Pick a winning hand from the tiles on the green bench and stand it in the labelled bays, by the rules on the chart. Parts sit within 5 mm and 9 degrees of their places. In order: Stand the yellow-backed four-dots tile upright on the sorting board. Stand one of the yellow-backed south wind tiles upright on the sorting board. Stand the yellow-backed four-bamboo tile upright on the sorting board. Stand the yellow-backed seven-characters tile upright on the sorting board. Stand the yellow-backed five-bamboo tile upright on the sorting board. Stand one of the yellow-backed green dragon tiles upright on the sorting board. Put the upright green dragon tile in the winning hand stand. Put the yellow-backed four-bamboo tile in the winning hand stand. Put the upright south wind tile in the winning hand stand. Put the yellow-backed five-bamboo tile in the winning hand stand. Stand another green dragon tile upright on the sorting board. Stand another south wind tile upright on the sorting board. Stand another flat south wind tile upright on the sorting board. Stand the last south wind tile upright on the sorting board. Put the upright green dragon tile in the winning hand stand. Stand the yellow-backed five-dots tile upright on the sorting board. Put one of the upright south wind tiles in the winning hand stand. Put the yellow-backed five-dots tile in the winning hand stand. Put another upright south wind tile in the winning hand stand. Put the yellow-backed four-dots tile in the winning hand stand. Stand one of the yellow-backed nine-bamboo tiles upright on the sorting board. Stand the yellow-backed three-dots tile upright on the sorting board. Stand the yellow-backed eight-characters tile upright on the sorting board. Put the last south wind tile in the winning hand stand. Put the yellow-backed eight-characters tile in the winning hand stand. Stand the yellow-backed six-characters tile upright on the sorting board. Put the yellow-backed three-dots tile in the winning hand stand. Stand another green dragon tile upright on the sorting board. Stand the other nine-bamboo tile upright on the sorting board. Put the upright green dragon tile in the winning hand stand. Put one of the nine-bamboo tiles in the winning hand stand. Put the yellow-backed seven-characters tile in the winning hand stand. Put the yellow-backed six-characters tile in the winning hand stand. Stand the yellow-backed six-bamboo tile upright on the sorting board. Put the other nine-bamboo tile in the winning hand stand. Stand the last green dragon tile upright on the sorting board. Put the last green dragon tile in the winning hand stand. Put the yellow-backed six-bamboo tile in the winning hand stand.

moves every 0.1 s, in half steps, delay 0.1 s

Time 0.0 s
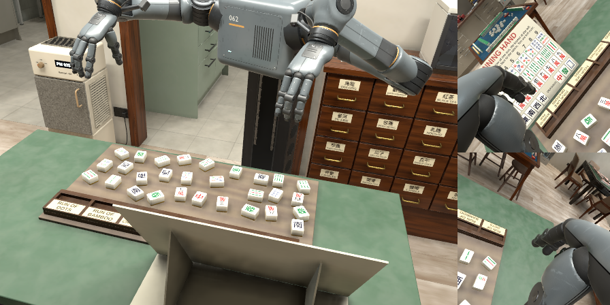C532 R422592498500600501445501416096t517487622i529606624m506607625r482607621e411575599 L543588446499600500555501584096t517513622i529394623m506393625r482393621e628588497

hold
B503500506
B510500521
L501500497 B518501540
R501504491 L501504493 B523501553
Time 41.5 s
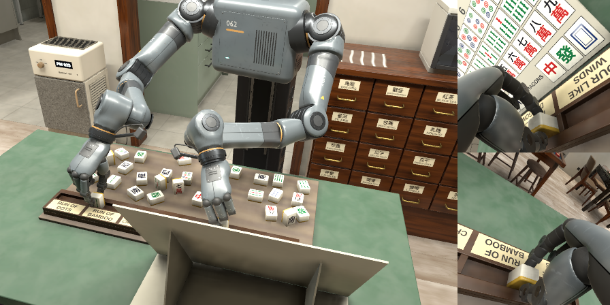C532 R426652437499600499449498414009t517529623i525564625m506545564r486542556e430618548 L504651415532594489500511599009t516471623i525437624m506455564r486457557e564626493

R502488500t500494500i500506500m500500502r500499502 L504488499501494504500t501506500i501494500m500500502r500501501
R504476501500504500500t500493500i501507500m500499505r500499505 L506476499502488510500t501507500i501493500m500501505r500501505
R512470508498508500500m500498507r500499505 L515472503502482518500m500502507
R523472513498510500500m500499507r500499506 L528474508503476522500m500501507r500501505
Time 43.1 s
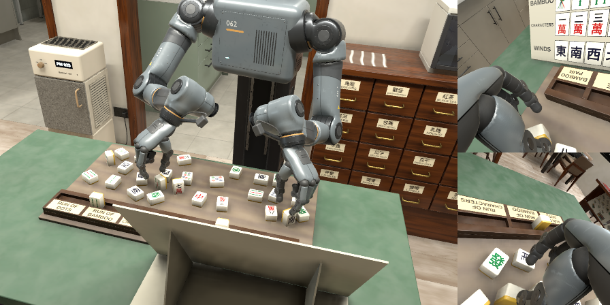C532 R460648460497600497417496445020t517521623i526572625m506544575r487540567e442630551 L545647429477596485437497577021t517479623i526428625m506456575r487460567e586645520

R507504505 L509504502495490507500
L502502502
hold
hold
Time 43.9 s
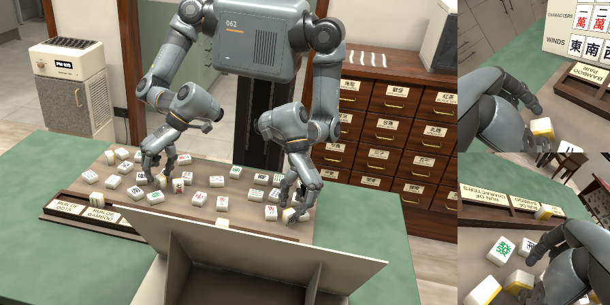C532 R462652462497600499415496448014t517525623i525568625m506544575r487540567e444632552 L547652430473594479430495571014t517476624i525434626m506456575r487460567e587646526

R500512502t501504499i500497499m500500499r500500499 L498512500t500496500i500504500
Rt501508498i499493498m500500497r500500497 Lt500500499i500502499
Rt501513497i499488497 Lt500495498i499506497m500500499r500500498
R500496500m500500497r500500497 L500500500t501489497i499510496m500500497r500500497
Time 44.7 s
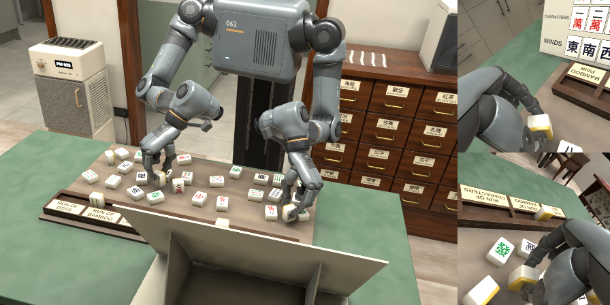C532 R461649461497600499416497446006t516531623i525562624m506544569r487540561e444632552 L546650430472594481433495574006t516469623i525438625m506456571r487460563e587646526

R474476475500482500500 L439442483500530500500m500500497r500500497
R466492466500478500500m500500497r500501498e471478496 L419458477500536500500e477480443
R456498456500476500500 L413478476500538500500m500500497r500499497
R450498447498472500500 L413492476500536500500
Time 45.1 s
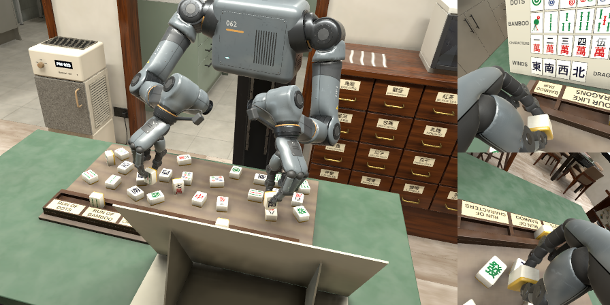C532 R455645455497600499425497434005t516531623i525562624m506544566r487541558e440628550 L531638426468594488453495588006t516470623i525438624m506456568r487460560e583643515

R445500444498470500500m500501498r500501499 L413498476500536500500
R445498444498472500500 L411500476500536502500t503488497m500499498r500499498
R448502450500474498500 L413502476500536502500
R453504455498476498500t504511497r500501499 L417504477498534502500
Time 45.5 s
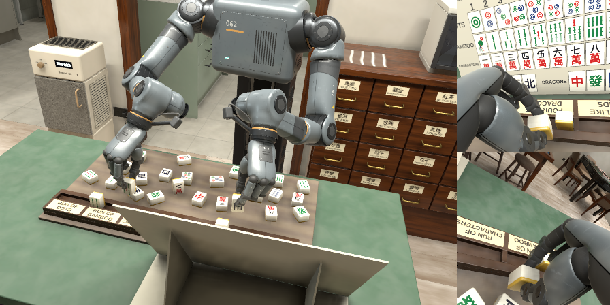C532 R443645443497600498440497420006t516531623i525562624m506545563r487542557e434622548 L512638421466594498479494598006t516470623i525438624m506456565r487458557e576638506

R463508461498482500500 L431508482498528502500
R471510471498486500500 L446510487498522500500
R482508481498490500500 L465510491500516500500
R490506490498494500500 L480506494500510502500
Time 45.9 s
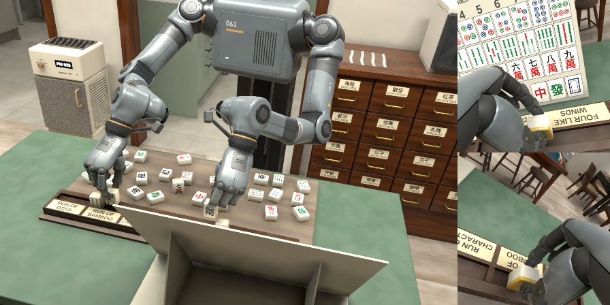C532 R436647435498600498451497413006t517531623i525562624m506545563r486543556e432618546 L498640418467594505499495600006t516470623i525438624m506455564r486458556e570634500

R497502495 L491502498
hold
hold
Lt504488497m500500499r500499500
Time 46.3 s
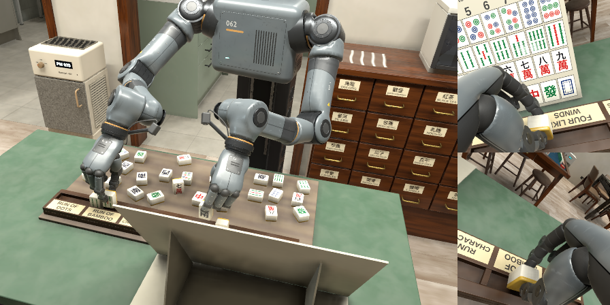C532 R435648434498600497453496412006t517531623i525562624m506545563r486543556e432617545 L496640417466594506502494600006t516470623i525438624m506455564r486458556e569633499

R498500502 L500500500500498500500
R495504503500504498500 L498500500500492500500e505496495
R491508506500508498500 L498502502502488500500e507496492
R493512506500506500500 L500514502502490500500
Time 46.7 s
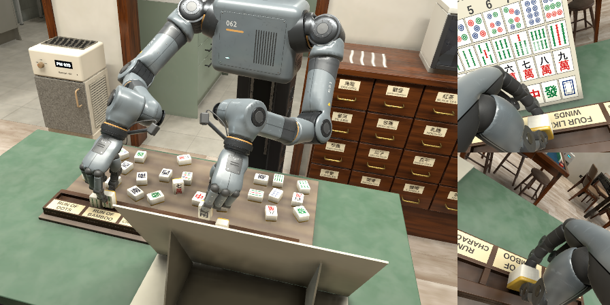C532 R434648434498600497451496413006t517531623i525562624m506545563r486543556e432618546 L496640417466594505498494600006t516470623i525438624m506455563r486457556e570632499

R497514503 L500528502
R500512500 L500538502
R500508500 L502542500
R498508500e496496501 L502534500
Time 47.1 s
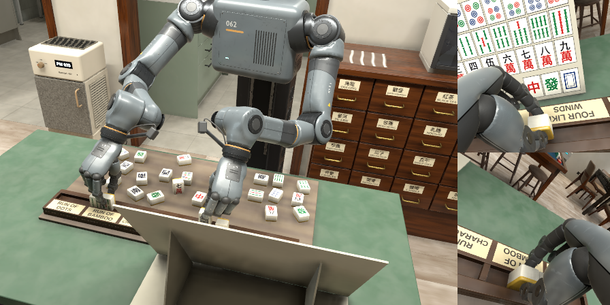C532 R433651435498600497450496414006t517531623i525562624m506545563r486543556e433619546 L496647418466594504495493600006t517470623i525438624m506455563r486457556e571634500

R496508501 L504522499
L502508500
L502502500
hold
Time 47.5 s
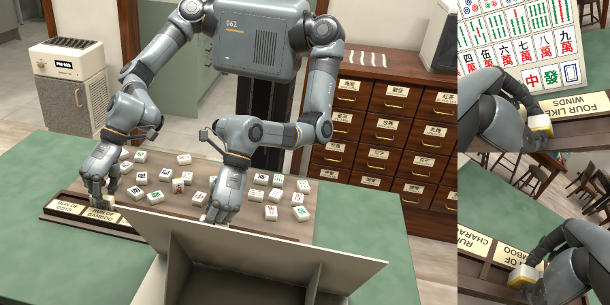C532 R433652435498600497450496414006t517531623i525562624m506545563r486543556e432618547 L496651417466594504495494600006t517470623i525438624m506455563r486457556e571635502

hold
hold
R500504502t501509498i499492498 L500502500t502491498i499509497
Rt501503499i500497499 Lt501497499i500503499
R498504500t500499500i500501500 Lt500501500i500499500
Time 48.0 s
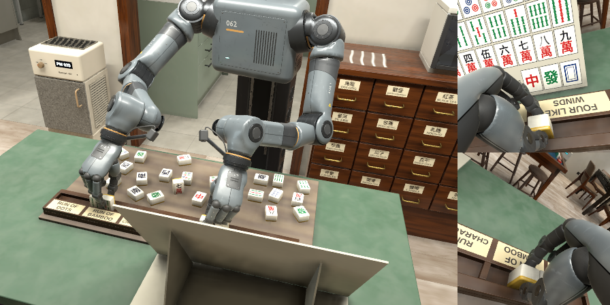C532 R433652435498600497450496414006t517531623i525563624m506545563r486543556e432618547 L496651417466594504495494600007t517470623i525438625m506455563r486457556e572635502

Rt500498500i500501500 L500500500t500501500i500499500
R500502500t500498500i500501500 Lt500502500i500498500
R500498500t500497500i500502500 L500498500500502500500t500502500i500498500
R502486500502498502500t500494500i500506500m500500502r500499502 L500488500500506502500t500506500i500494500m500500502r500501502
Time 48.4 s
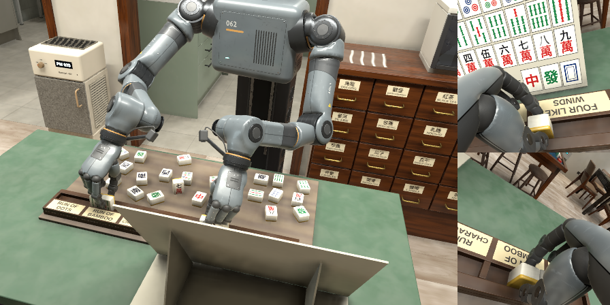C532 R433652435498600497450496414010t517529623i525565625m506545563r486543556e432619547 L496651417466594504495493600010t516472623i525436625m506455563r486457556e572635502

R502476502501492504500t500488500i501512500m500499506r500499505 L504476499501514504500t500511500i501489500m500501506r500501505
R506472507501484506500t500485500i501514500m500498507r500498506 L519472502501524506500m500502507r500501505
R509474514502478510500m500499507r500498506 L536476506501530506500m500501507r500501505
R515482523503474516500m500500506r500499505 L560486512504534507500m500500505r500501505
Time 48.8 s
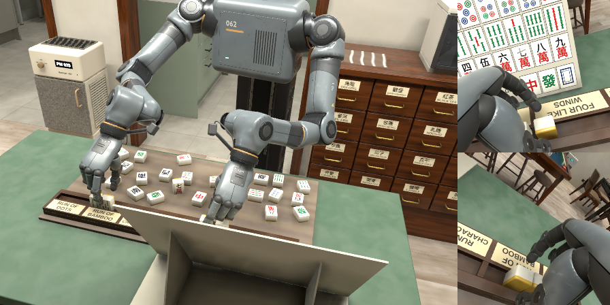C532 R433648436495600498457496410028t517516623i526578625m506543570r487541562e431617547 L499647418464593510509493599024t516482623i526426625m506457570r487458561e574634501

R519494531502472520500r500500504 L577496516504536507500m500499504r500501504
R525498540501472524500t500499501 L588498518504536507500r500501503
R529500549502474526500 L592500517506536507500
R532500554500478529500 L592500519506536507500
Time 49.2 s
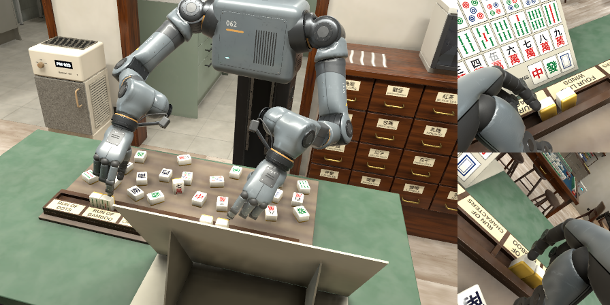C532 R438646444479598496478491403034t517511623i527580624m506544574r487540566e426617553 L516645422463591522535492593026t516483623i526425625m506456574r487460566e587636503

R535500558499480531500 L592500519508534507500r500500501
R536500560497484533500e483502536 L592502519508534507500
R536504560495490536500e488502531 L592502519508536507500
R532510552495494536500 L585508516509536504500
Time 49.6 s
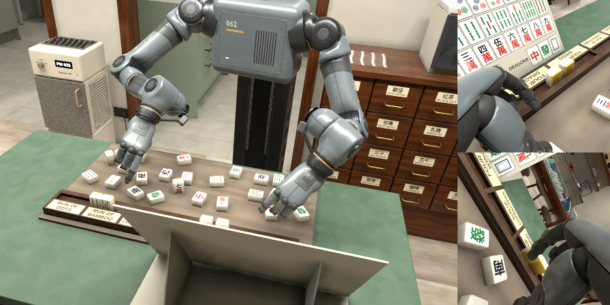C532 R444646456456589489495486401034t517511624i527580624m506544574r487540566e422619562 L536646426466588535559491580027t516483623i526425625m506456574r487460567e600634505

R526516544497498533500 L577514514509536504500
R520526535498500527500 L564526511509536504500
R516534525496500521500 L549534508509534504500
R510530516497500515500 L532530505507528503500
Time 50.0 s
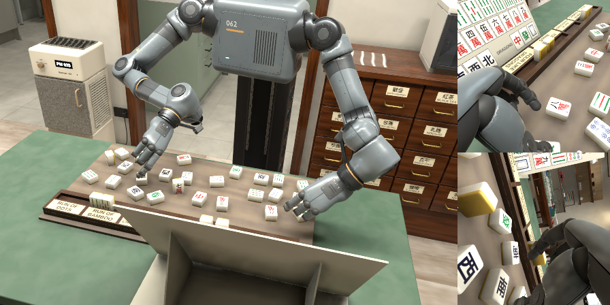C532 R449649466437576486501482402034t517511624i527580624m506544574r487540566e423621566 L552650430475584548579489561027t516483623i526425625m506456574r487460567e607630504

R506518511500500508500 L517518502504522501500
R503508505 L509508502504514501500
hold
L500500500
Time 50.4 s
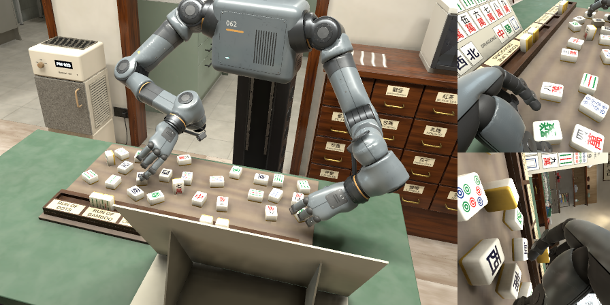C532 R450653467433573485502481402034t517511624i527580624m506544574r487540566e424623567 L556653431480582554587489548027t516483623i526425625m506456574r487460567e606628500

hold
R500500500t500502500i500497501 L500502500t501497500i500502500
R500512500500502500500t500508500i499492501 L500514500t500492500i499508500
R500524500t500511499i499489500 L500524500t500488500i499511500
R500524500t500503499i500497499 L500524500t500497500i500502500r500500499
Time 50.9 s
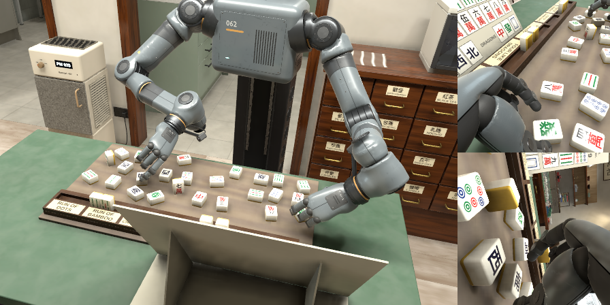C532 R450654467433573486501482402030t517514624i526578625m506544574r487540566e424623567 L556654431480582554587489549023t517481623i526427625m506456574r487460567e606628500

R500518500t500507499i499493498m500500499r500500499 L500520500498500500500t501493499i500506499m500500498r500500498
Rt501500500i500497500m500500501r500500501 Lt501500500i500502500m500500501r500500499
Rt500505500i499492499m500500499r500500499 Lt500495499i499507499m500500499
R498502500t501510499i499488498m500500497r500500497 L500502500t501491498i499511497m500500497r500500497
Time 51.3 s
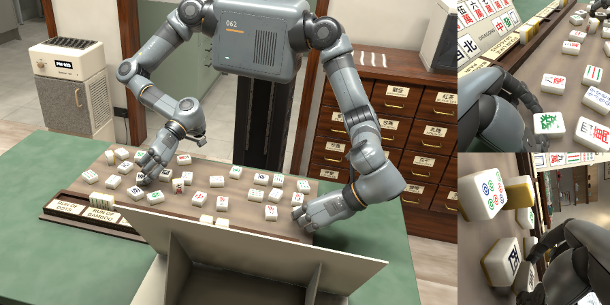C532 R451658467433573486501481402021t516520623i526571624m506544574r487540566e425624568 L556658431480582553587489549013t517474623i525433625m506456574r487460565e606628501

Rt501512498i499487497 Lt501488497i499512496
Rt502513498i499487497m500500497r500500497 Lt501488497i499512496m500500497
R500500500t503514498i499487497m500500497r500500497 L500500500500498498500m500500497r500500497
R498488500503500493500m500500497 L500486502495496497500i499512497m500500497
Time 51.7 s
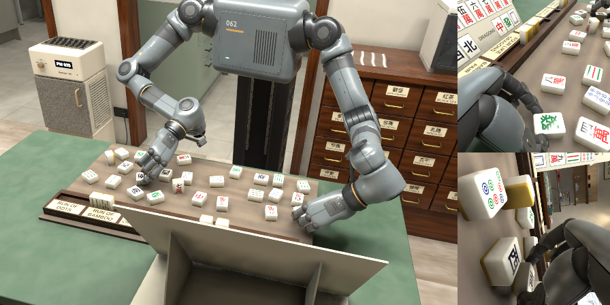C532 R450658467433573486501481402020t516520623i526570625m506544571r487540563e425624568 L556658431480582553587489549012t517474623i525435624m506456571r487460563e606628501

R498474500503500485500m500500497r500500497e488488501 L500472502489492496500m500500497r500500497
R496466501503500475500 L499464504480486494500
R495464503505500466500t502512498m500500497r500501497 L497466505474482491500m500500497r500499497
R495476505506498464500 L497476505471482490500
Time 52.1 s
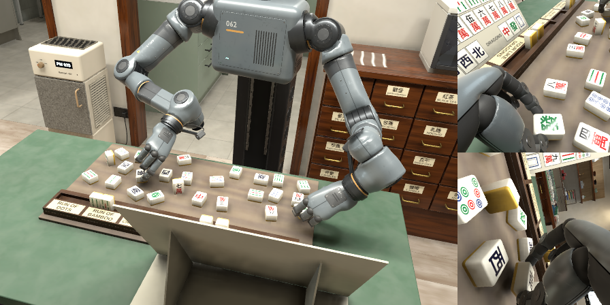C532 R450654467441580487499483401020t516520624i526570625m506544568r487540560e423622569 L556654431480587545583491555012t515473623i525435625m506456567r487460560e609630505

R493492504506496464500t502511498i499488497m500500497r500501498 L497490503473480488500
R493498504506494464500m500501498r500501498 L495498503474480485500t503488497m500499498r500499499
R493498506506494464500r500501499 L494500501474480485500
R493498508506492464500m500501499r500501499 L492498502472480484500
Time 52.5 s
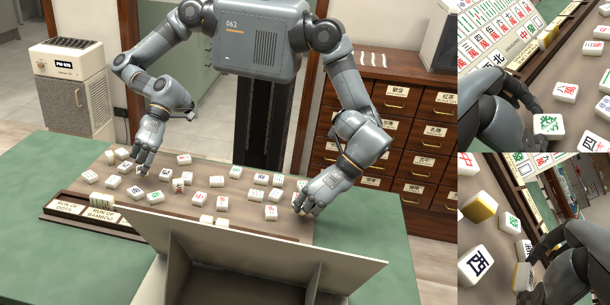C532 R450651469466594491498489401020t516520624i526570625m506544564r487542557e420620574 L555651430484596522573496569012t515473623i525435625m506456565r487458557e613633513

R492500510508490463500 L492498500474480483500
R492500510509488465500 L489498498476480483500
R492502510509486467500 L489500498475480481500
R494502511509486467500e481472516 L489500498475480479500
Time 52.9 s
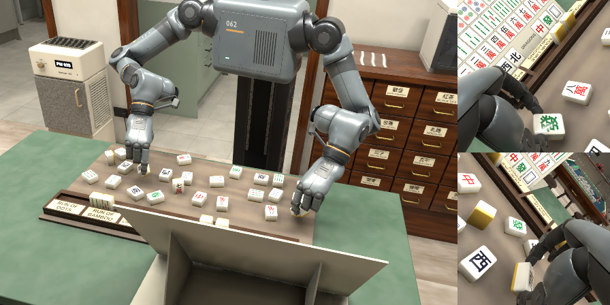C532 R449651471493600495503496400021t516520624i526570625m506545563r486543556e417617580 L554651429495600501561502579012t516473623i525435625m506455564r487458557e614636519

R495502513511484467500e484474512 L487500495477480478500
R494502511512482469500 L487500495479480478500
R494502511512480469500 L489500494479480478500
R496502509514480470500 L487500495478480476500
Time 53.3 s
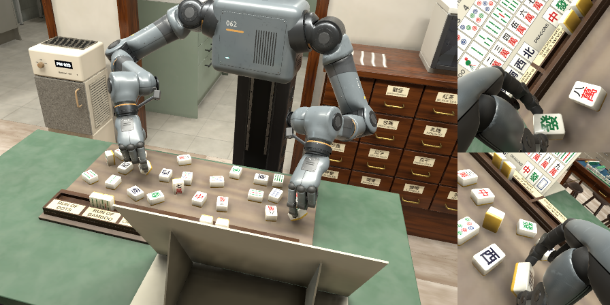C532 R449652474518598504515502401021t516520624i526570625m506545563r486543556e413612582 L552651428513598484549508587012t516473623i525435625m506455564r487458557e611638521

R496502509514478472500 L487500495480480474500
R498502509515476474500 L489502494482480473500
R497502507515474476500 L489502494482480475500
R499504506518474478500 L489502494484480475500
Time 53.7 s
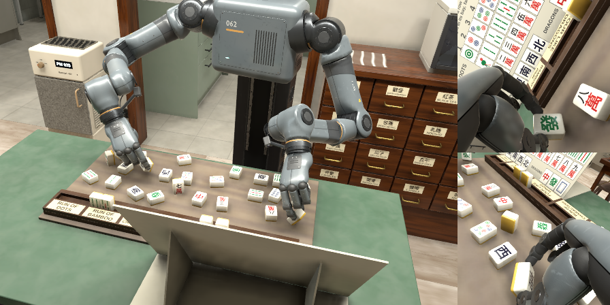C532 R448652476536591519532507406021t516520624i526570625m506545563r486543556e413610579 L550650426534590473537513592012t516473623i525435625m506455564r487458557e606639518

R499504504518472480500 L489502496484480473500
R501506504517470482500 L491502496485480470500
R502508502517470484500 L491504496488480472500t504489498r500499499
R502514500517470486500 L491506496488480472500
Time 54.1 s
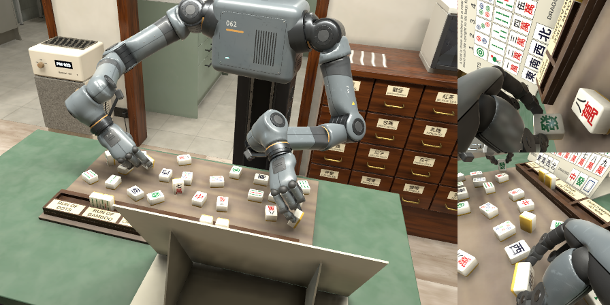C532 R449653478544581539553511416021t516520624i526570625m506545563r486543556e415611568 L548650425556577470526518595012t516473623i525435625m506455564r487458557e599639512

R502518500515470486500 L493508497490480472500
R502516498514472491500 L495508497493484475500
R502512498513478493500 L496506499494488481500
R502510500507488496500 L498508500497492488500
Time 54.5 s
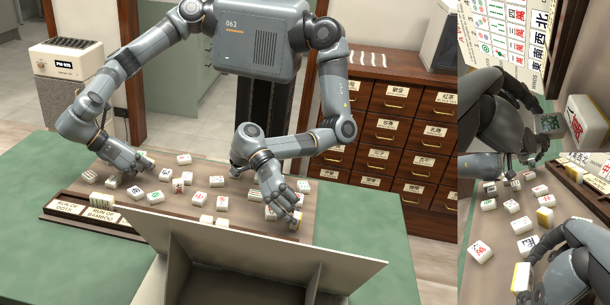C532 R449656479540571557572514432021t516520624i526570625m506545563r486543556e421610553 L547651425574561474516522596013t517474623i525435625m506455564r486457556e591638507

R502512502 L500510500
R500510502 L500510502
R500508500 L500510502
Lt501488497i499512496
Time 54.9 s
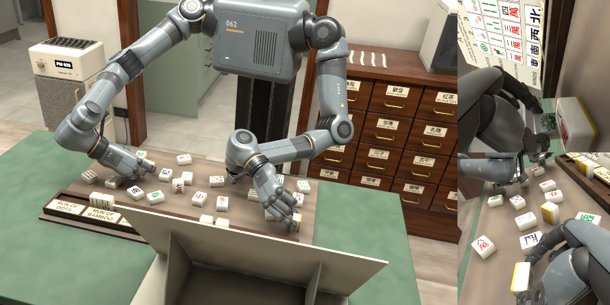C532 R449659479538569562576515436021t516520624i526570625m506545563r486543556e424610549 L547653425579557476513522597013t517474623i525435625m506455564r486457556e589638507

Rt503512498
hold
Rt503513497i499487497
R500502500t502510498i499490498 Lt502491498i499509497
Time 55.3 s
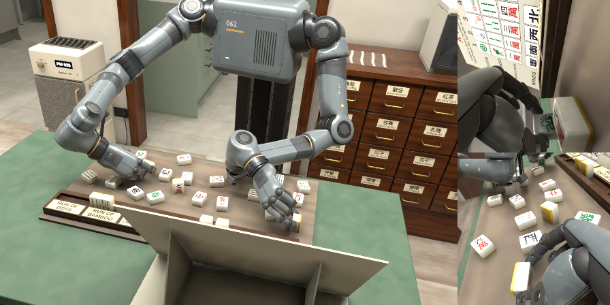C532 R449659479538569562576515436021t517520624i526569625m506545563r486543556e424610549 L547654425579557476514522597012t516474623i525435625m506455564r486457556e588638507

R500504500t501503500i500497500 L500504500t501497499i500503499
Rt500499500i500501500 Lt500501500i500499500
Rt500499500i500501500 Lt500501500i500499500
R500502500t499498500i500502500 Lt500502500i500499500
R500500500t500498500i500502500 L500500500t500503500i500498500
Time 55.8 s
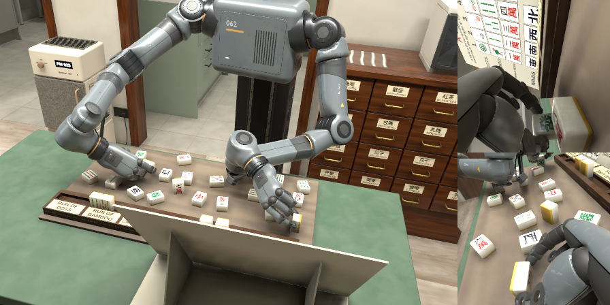C532 R449659479538569562576515436023t517518624i526571625m506545563r486543556e424611549 L547654425578557476514522597015t516475623i525433625m506455564r486457556e588638507

R500496500498498500500t500495500i501506500m500500502r500499502 L500496500t501506500i501494500m500500502r500501502
R500484502495494503500t500497500m500499505r500499505 L500486500t501507500i501492500m500501505r500501505
R502474502491492506500m500498507r500497506 L500476500m500502507r500501506
R504470499485486507500i500502500m500499507r500498506 L499472504500500502500m500501507r500501505
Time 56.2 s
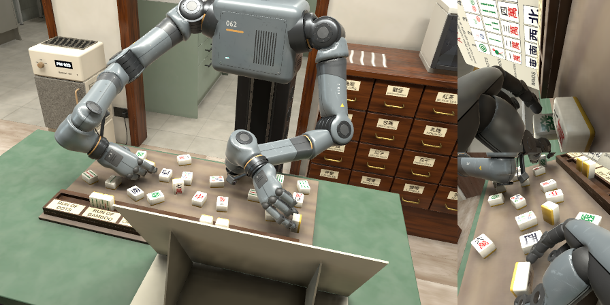C532 R449658479536570561577515438029t517514624i526576625m506545565r487542558e423610549 L547653425578557476514522597022t516480623i526428625m506455566r487458558e588638507

R503470497479478509500m500500506r500499505 L498476509m500500506r500501505
R503478493475476509500r500500504 L496484511501500504500r500501504
R504490491475476509500 L495494515501500504500r500501503
R504494491475476507500m500500501 L494498520501500504500m500500501
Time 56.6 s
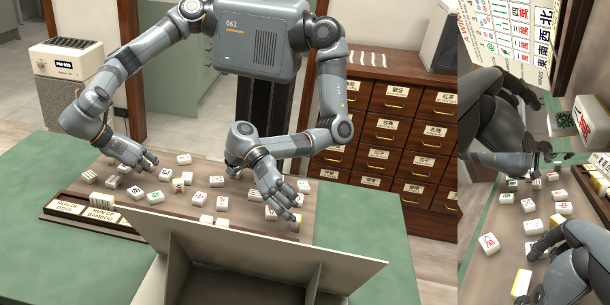C532 R449653478523581554584511447030t516514624i526578625m506544573r487540565e422608550 L546648426577559476513522597026t517483623i526425625m506456574r487459565e588638506

R502496489475476506500m500500501 L491500524501500506500r500500501
R499496488475476506500 L490500529501500506500
R501496485475474506500 L488498531501500506500
R500496482474476504500 L485498536502500508500
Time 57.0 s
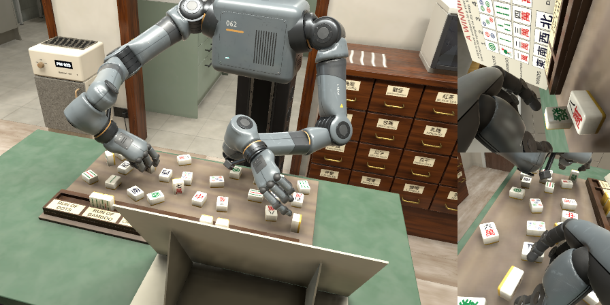C532 R449652475510591540592507462030t516514624i526578625m506544575r487540566e421608550 L544648432575562476513522597026t517483623i526425625m506456574r487460566e588639509

R500496480474476502500 L484500540504500509500e483520534
R499496478473476500500 L483498545504500509500e474526549
R497498478473476500500 L482496549502498510500e474522549
R497498476475476499500 L482498549502498508500e482516539
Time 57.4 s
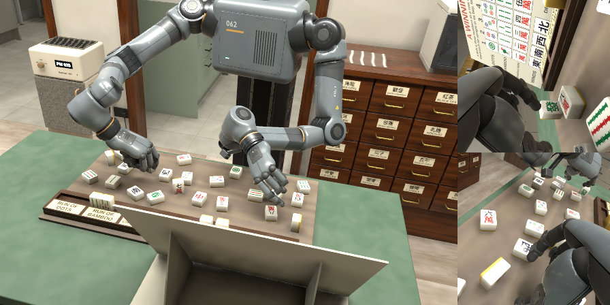C532 R449651470503597522598502479030t516514624i526578625m506544575r487540566e422607548 L541648440570568478511520597026t517483623i526425625m506456575r487459566e585643516

R497498476475476497500 L482500549502500508500
R496498474474476495500 L482500549502500510500
R495498477474476493500 L482498549504498509500
R495498479474476493500 L482498547504498509500
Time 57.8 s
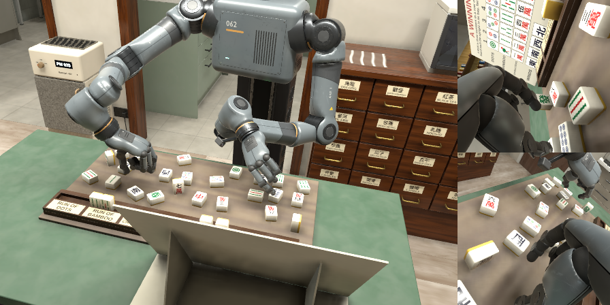C532 R448651463502600503600498498030t516514624i526578625m506544575r487540566e423607546 L537648451565573479510520598026t517483623i526425625m506456575r487459566e582646524

R495498479474476493500 L483498545502500508500
R493498479476476491500 L485500542502500508500
R494500483477476489500 L488500537502500508500
R497500484477476489500 L489500533503500505500
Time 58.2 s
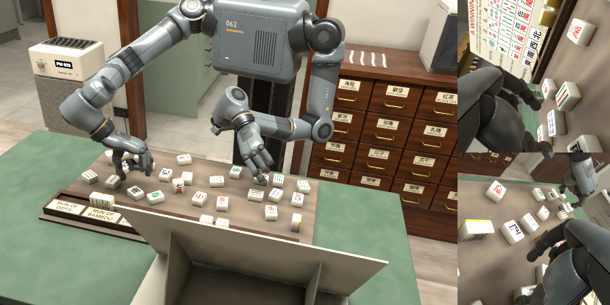C532 R447651458510598485598493518030t516514624i526578625m506544575r487540566e425607544 L533648461560577480508519598026t517483623i526425625m506456575r487459566e581648529

R495500487477476489500 L488498529503500505500
R494502489477476487500 L491502524501500506500
R496504491478476484500 L492508520501498504500
R494508493480476484500 L493514516
